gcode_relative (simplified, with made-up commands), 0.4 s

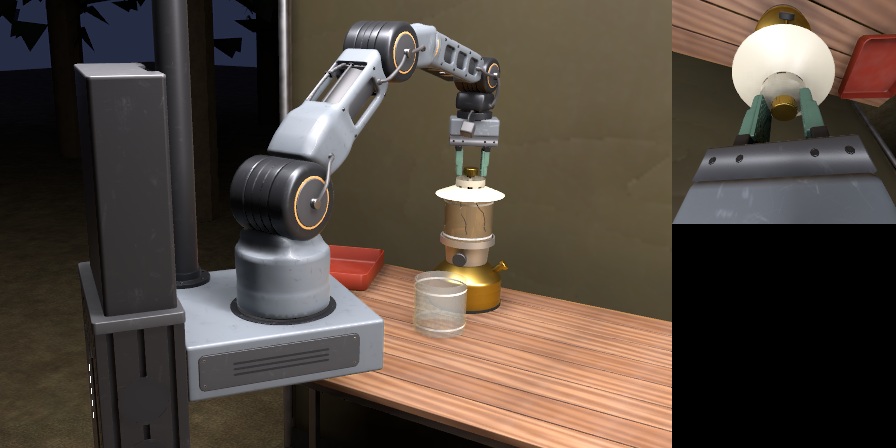R 555 299 285, -1 0 -100, -89 46 1, 38. Base. Camera -268 -1052 588, 35 90 -26, 93 -36 1

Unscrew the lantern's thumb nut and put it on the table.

G91 G1 X-0.9 Y-0.2 Z0.1 A-0.3 B0.2 C-47.6 S37.5
